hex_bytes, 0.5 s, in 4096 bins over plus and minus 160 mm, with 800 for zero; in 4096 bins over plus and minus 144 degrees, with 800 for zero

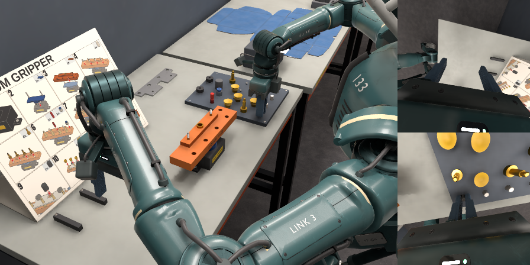R 180 681 1016, 0 100 0, 46 0 89, 9. L -136 527 518, -2 100 -1, -88 -1 48, 76. Base. Camera 699, 0 60 80, 100 0 0

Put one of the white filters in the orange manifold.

8147A06F7800800800F1D8008008008008008004F5800800800
